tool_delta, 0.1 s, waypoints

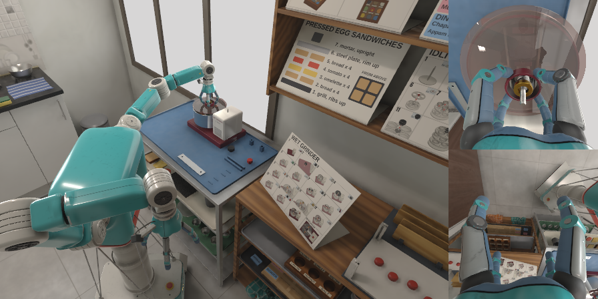R -149 699 463, 0 100 0, -5 0 100, 126, tips 0 -73 123, 72 0 123, 0 72 123, -72 0 123. L -89 857 1518, 1 100 -1, 6 1 100, 51, tips 0 30 122, 30 0 122, 0 -34 123, -34 0 122. Base. Camera 1035, 0 63 78, 100 0 0

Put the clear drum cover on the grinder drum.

R500500500500500500500i500500500r500500500 L500500512500500499486t500474488i465498481m497541477r540498479 B500500500
